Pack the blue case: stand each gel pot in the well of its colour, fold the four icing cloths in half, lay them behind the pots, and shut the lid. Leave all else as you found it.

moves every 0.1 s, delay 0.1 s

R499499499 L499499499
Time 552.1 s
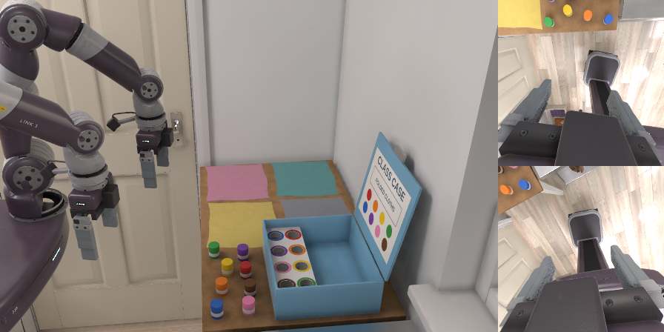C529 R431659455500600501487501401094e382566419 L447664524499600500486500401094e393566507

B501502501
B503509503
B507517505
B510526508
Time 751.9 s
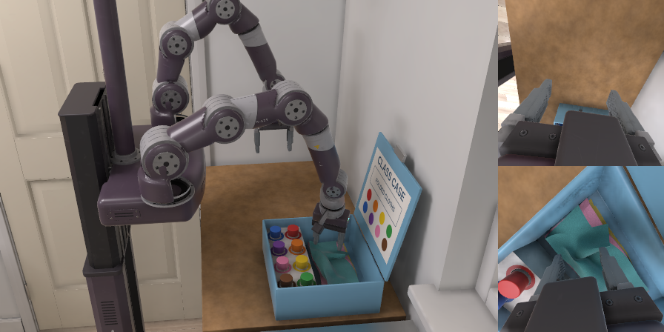C529 R560739553502599517592505461059e527620535 L522699623500600500600500509093e486582618

R503498497499516499500
R502498498500516499500
R502498498500517499500
R502498498499517499495
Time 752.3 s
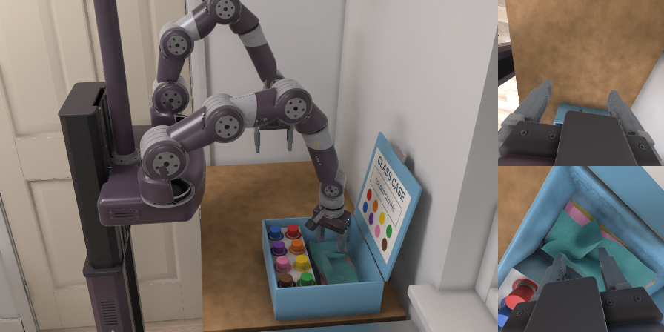C529 R562738552507599515579504439056e527619535 L522699623500600500600500509093e486582618

R503499498499517499500
R502499498500517499500
R502499498500517499500
R503498498499516499495
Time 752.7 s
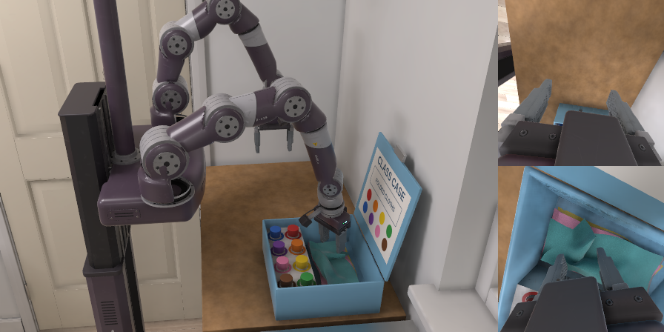C529 R563738551512599512561502421051e527618535 L522699623500600500600500509093e486582618

R503499498499516500500
R502499498500517500500
R502500498500517499500
R502499498499517499496
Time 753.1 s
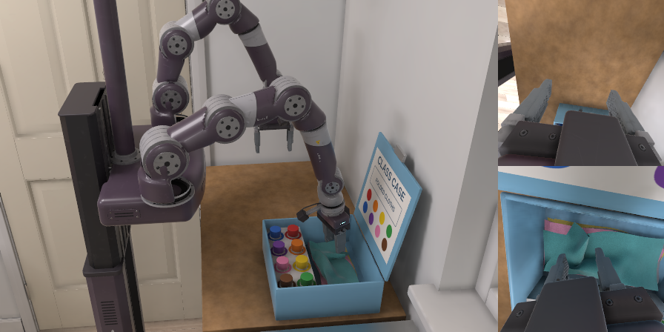C529 R565738550514599508540502408046e527618537 L522699623500600500600500509093e486582618

R502499498499516499500
R502499498499514499500
R501499498500512499500
R501499499500510499500
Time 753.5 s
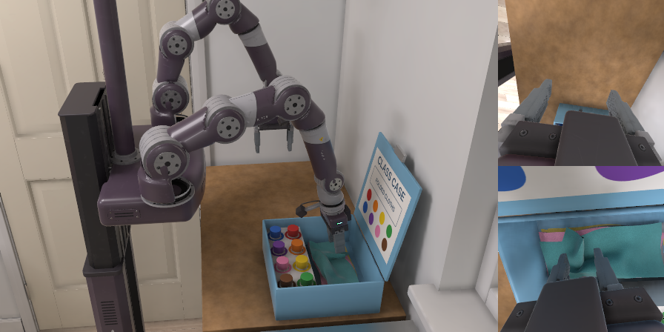C529 R566738550517599503518500402042e526618538 L522699623500600500600500509093e486582618

R500499499500507500500
R500499499500504500497
R500499499500502500497
hold
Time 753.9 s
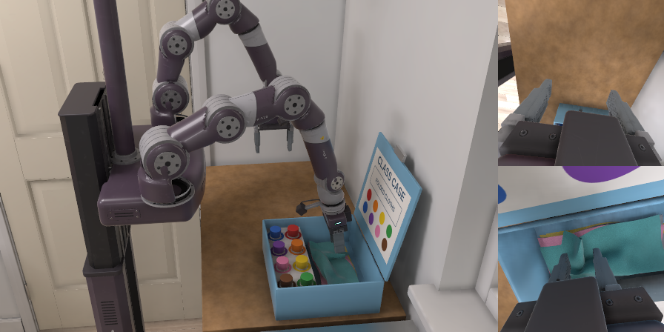C529 R566738549517599502509500400039e526619539 L522699623500600500600500509093e486582618

hold
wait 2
R500502499500502500503
R502506499500504500500
R504510498500506499500
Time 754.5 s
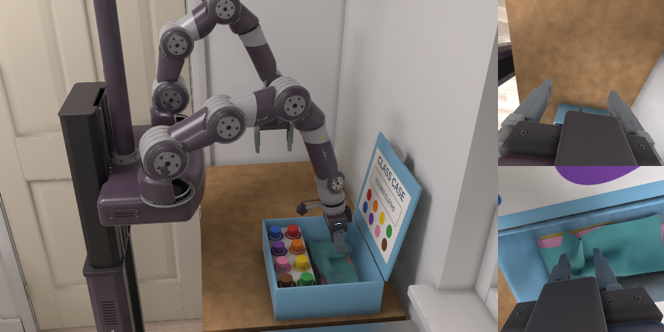C529 R567739549517599501507500400042e526619539 L522699623500600500600500509093e486582618

R505512498500507499500
R505511499500507500500
R503511499500506500500
R502510499
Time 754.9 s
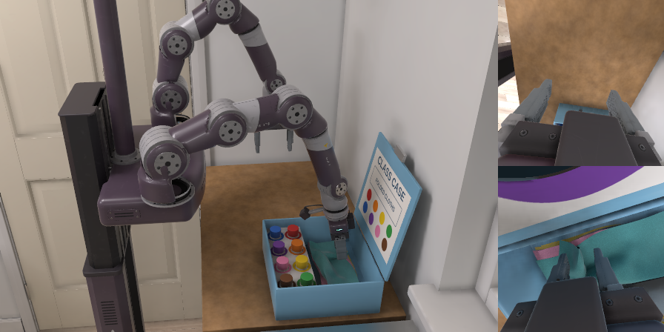C529 R569744549517599499497500400042e528625539 L522699623500600500600500509093e486582618

R501509499500501499503
R500507499
R499506500500500500500
R499505500
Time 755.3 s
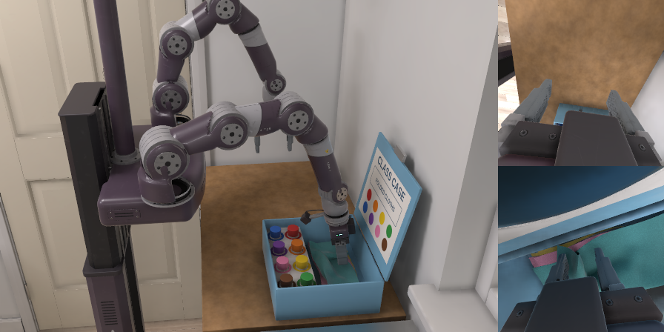C529 R570748549517598499495500400045e529629539 L522699623500600500600500509093e486582618

R499504500
R499503499
hold
hold
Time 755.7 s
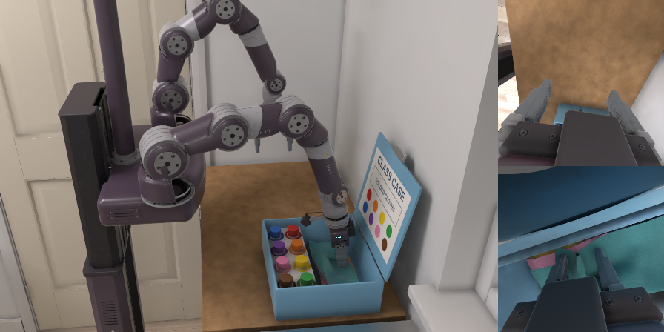C529 R570750549517599499495500400045e529631539 L522699623500600500600500509093e486582618

R499500500500500500497
R499500500500500500496
R499499500500500500490
R499499499500500500503
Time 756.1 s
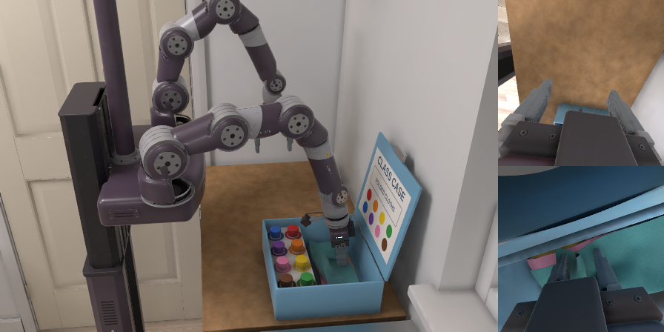C529 R570750549517599499495500400034e529631539 L522699623500600500600500509093e486582618

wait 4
R499500500
R499501500
hold
R499500499500500500504
R499500500500499500500
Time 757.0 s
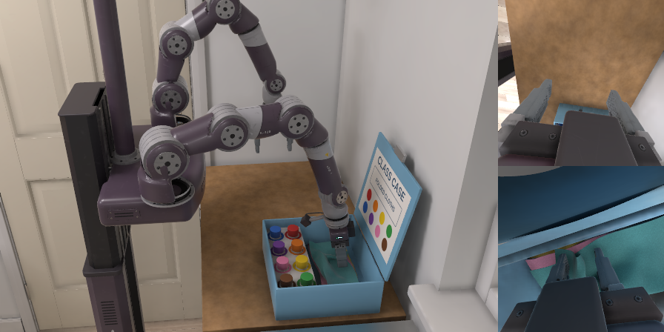C529 R570750549517599499495500400044e529631539 L522699623500600500600500509093e486582618

R499500502500499499504
R498500502500498499500
R498500502500498500504
R498500503500498500500
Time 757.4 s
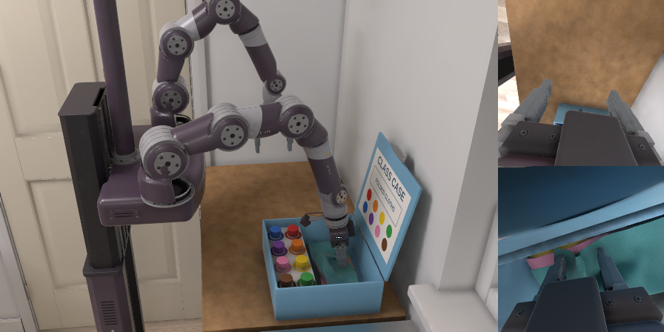C529 R570750549518598499497500400052e529631540 L522699623500600500600500509093e486582618

R499500503500498500504
R499500502500498500500
R499500502
R499500502500499500500
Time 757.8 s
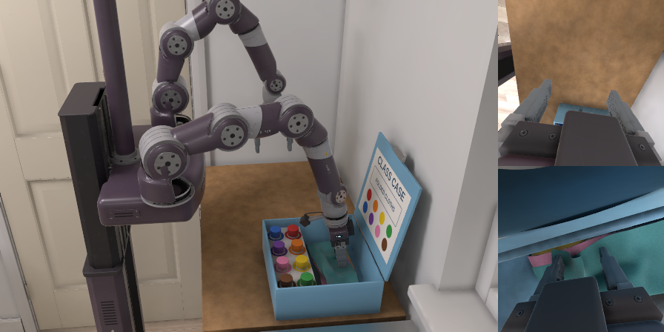C529 R570750550517598500500500400059e529631540 L522699623500600500600500509093e486582618

R499500501
hold
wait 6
R499500501500499500504
R498500502500498500508
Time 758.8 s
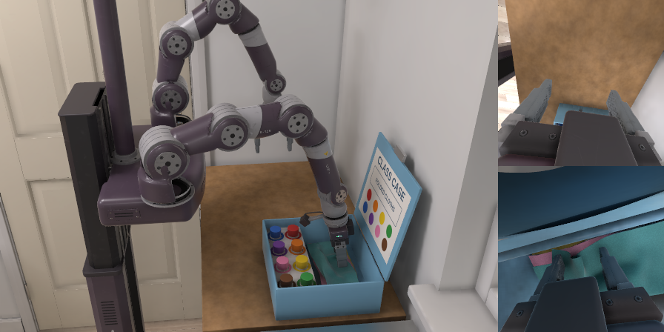C529 R569750551517599500501500400059e529631540 L522699623500600500600500509093e486582618

R498500503
R498500503500498500504
R498500503
R498500502500498499504
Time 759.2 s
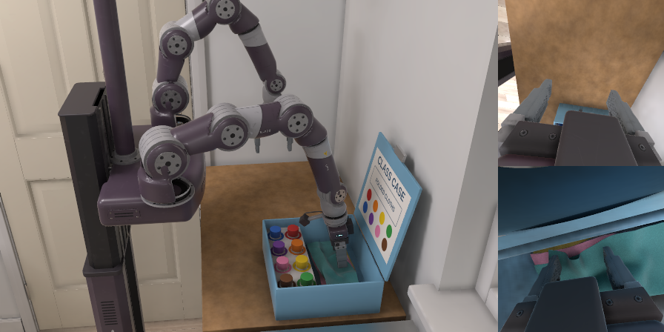C529 R569750552517599501503500400071e529631541 L522699623500600500600500509093e486582618

R499500502500498499500
R499500502500498500504
R498500503500498500500
R498500503500498500504
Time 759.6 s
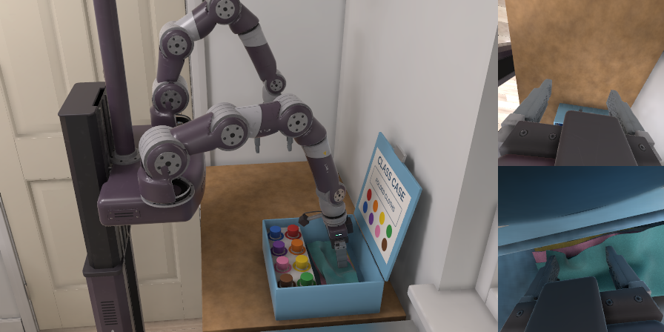C529 R569750553518598501506500400078e528631541 L522699623500600500600500509093e486582618

R498500502500498500500
R498501502
R499500501500499500500
R499500500
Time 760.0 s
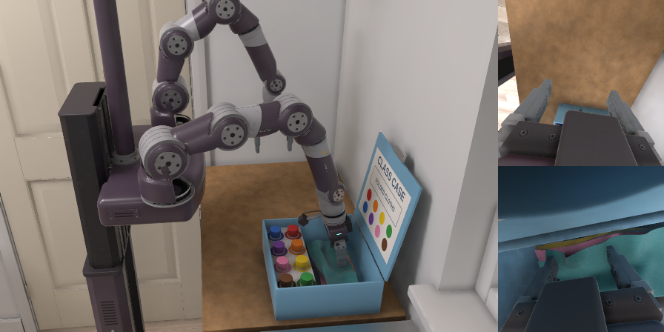C529 R569750554518598502509500400082e528631542 L522699623500600500600500509093e486582618

hold
hold
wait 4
R499500501499499500503
R498500502499499500506
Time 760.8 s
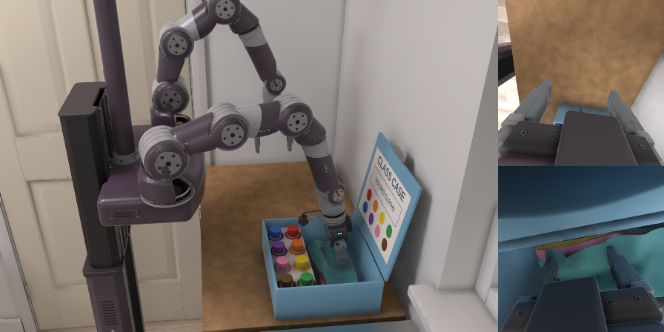C529 R568750554517598502509500400082e528631542 L522699623500600500600500509093e486582618

R498500502500499500500
R498501502500498500500
hold
hold
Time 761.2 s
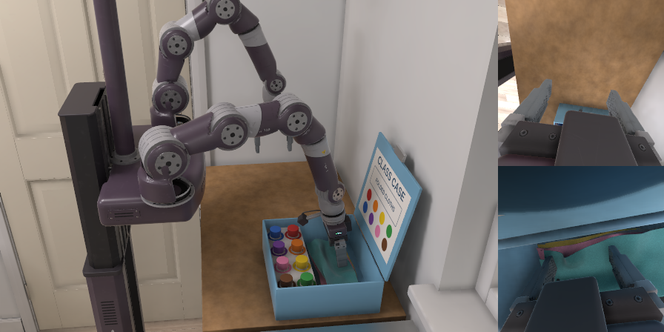C529 R568750555517598502511500401088e528631542 L522699623500600500600500509093e486582618

hold
hold
R499498500
R499494500
R499490500
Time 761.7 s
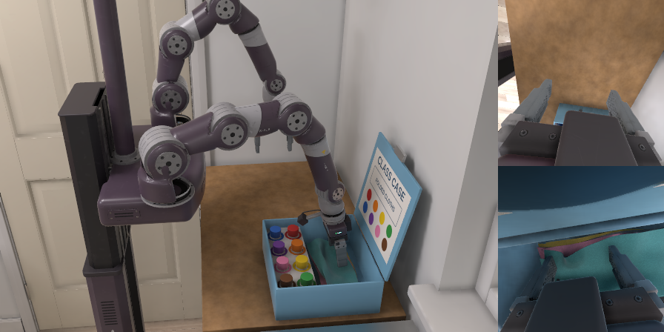C529 R568750555517599502512500401088e528631542 L522699623500600500600500509093e486582618

R499486499
R498482496
R498478494
R496475491
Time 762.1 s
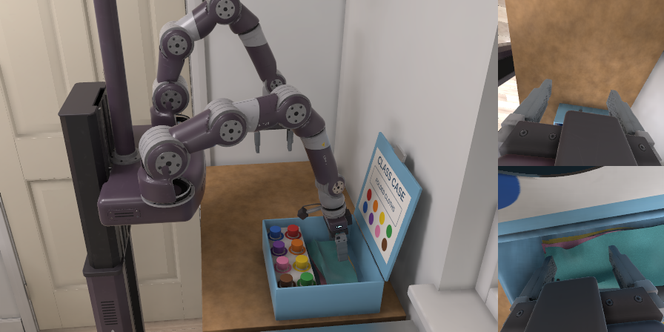C529 R568743554517598502512500401088e527626542 L522699623500600500600500509093e486582618

R495473488500501500500
R494470484
R493468482500501500500
R492468482
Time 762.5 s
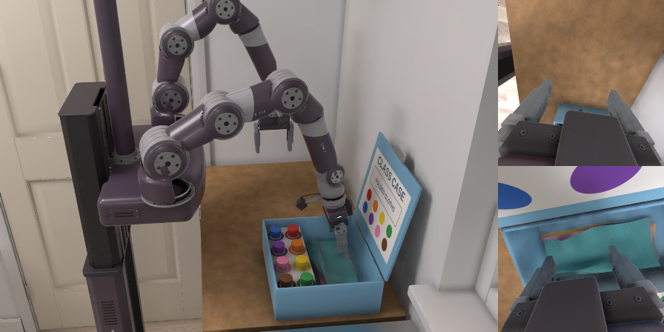C529 R566731548518598502511500401088e525614538 L522699623500600500600500509093e486582618

R493471484500501501500
R495477487
R496485491
R497492495
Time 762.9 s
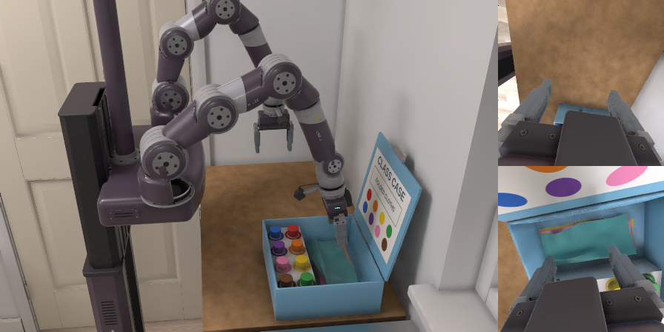C529 R564720542518598502510500400088e520603533 L522699623500600500600500509093e486582618

hold
hold
hold
R501492500500500499500
R502484499500500498500
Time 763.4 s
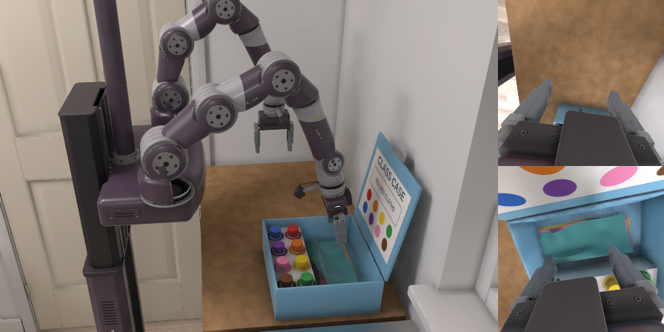C529 R564719542517599502510500400088e520602532 L522699623500600500600500509093e486582618

R503473498500500497500
R504465497500501496500
R506456496500501495500
R507451496500500494500
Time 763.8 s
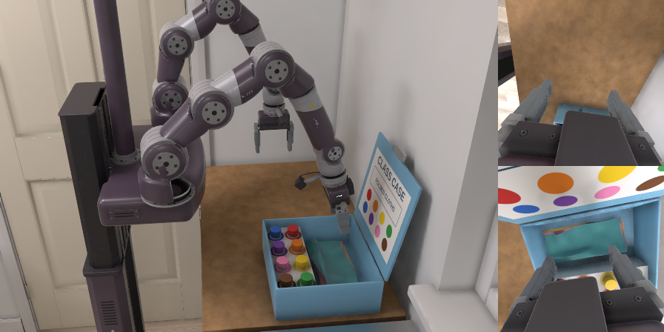C529 R566708541522598502509500400088e515594531 L522699623500600500600500509093e486582618

R508449496500500494500
R508449496500500494500
R509448496501500494500
R509448496501500495500
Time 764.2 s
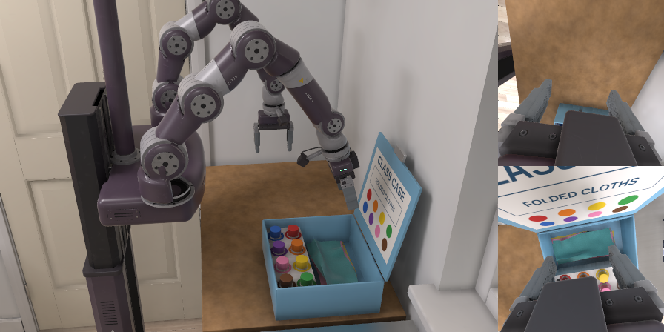C529 R569687539531595502509500400088e504582527 L522699623500600500600500509093e486582618

R510448496500500494500
R514450496500500493500
R521453497500500493500
R528458498500500493500
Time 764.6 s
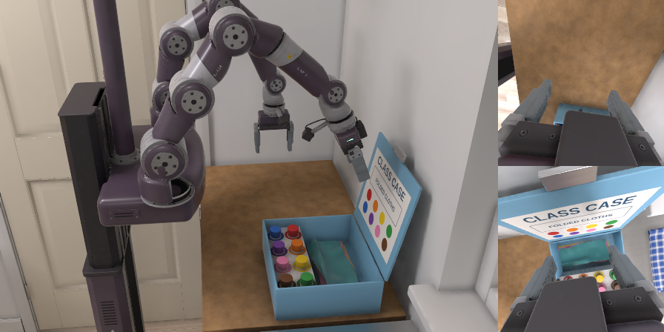C529 R574665538539592504509500400088e494574524 L522699623500600500600500509093e486582618

R531466498501500494500
R530475498501500494500
R523483499500500495500
R514489499
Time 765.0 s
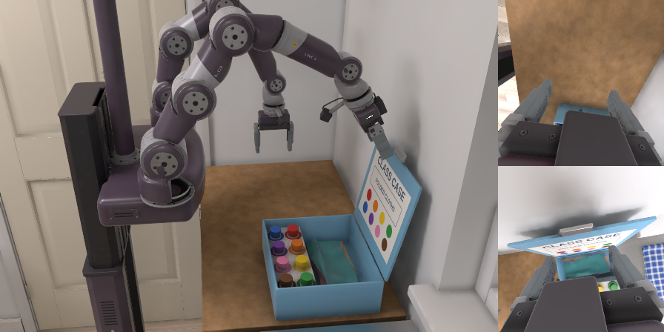C529 R587650537547588505509500400088e495575524 L522699623500600500600500509093e486582618

R506493500500500498500
hold
hold
hold
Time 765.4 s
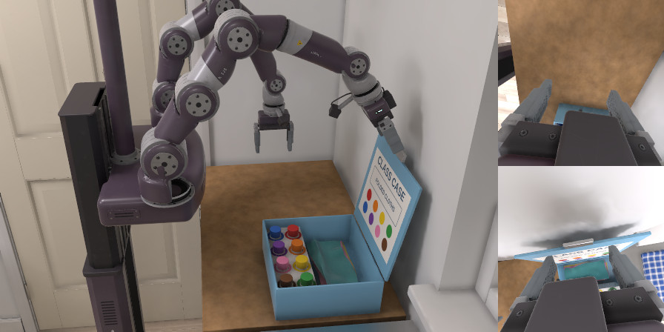C529 R591647537550587505509500400088e497576524 L522699623500600500600500509093e486582618

R501503500500500500497
R503507500500500500494
R506511501
R508514502500500500497
